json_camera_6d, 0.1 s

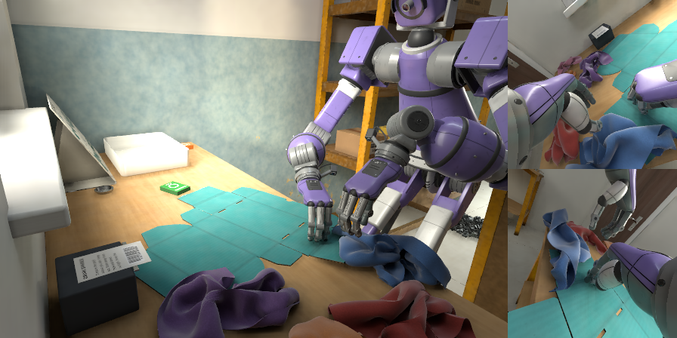R 161 159 770, 1 100 -2, 8 -2 -100, 0, tips 14 53 120, 23 47 124, 3 52 125, -13 51 122. L 209 110 660, -3 94 33, 81 -17 55, 37, tips 15 -21 124, 21 -74 125, 4 -74 125, -12 -75 121. Base. Camera 1155, 2 -94 -33
{"right": {"position": [0.161, 0.159, 0.770], "rotation": [0.997, -0.006, 0.081, 0.081, -0.021, -0.996], "gripper": 0.000, "thumb": [0.014, 0.053, 0.120], "index": [0.023, 0.047, 0.124], "middle": [0.003, 0.052, 0.125], "ring": [-0.013, 0.051, 0.122]}, "left": {"position": [0.209, 0.110, 0.660], "rotation": [-0.579, -0.288, 0.763, 0.815, -0.170, 0.555], "gripper": 0.037, "thumb": [0.015, -0.021, 0.124], "index": [0.021, -0.074, 0.125], "middle": [0.004, -0.074, 0.125], "ring": [-0.012, -0.075, 0.121]}, "base": [0.000, 0.000, 0.000]}

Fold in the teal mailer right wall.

{"right": {"position": [0.159, 0.180, 0.784], "rotation": [0.997, -0.006, 0.082, 0.082, 0.022, -0.996], "gripper": 0.000, "thumb": [0.019, 0.071, 0.110], "index": [0.019, 0.033, 0.117], "middle": [0.005, 0.042, 0.121], "ring": [-0.013, 0.051, 0.122]}, "left": {"position": [0.203, 0.120, 0.666], "rotation": [-0.633, -0.269, 0.726, 0.774, -0.193, 0.603], "gripper": 0.038, "thumb": [0.015, -0.020, 0.124], "index": [0.021, -0.073, 0.125], "middle": [0.004, -0.074, 0.125], "ring": [-0.012, -0.075, 0.121]}, "base": [0.000, 0.000, 0.000]}
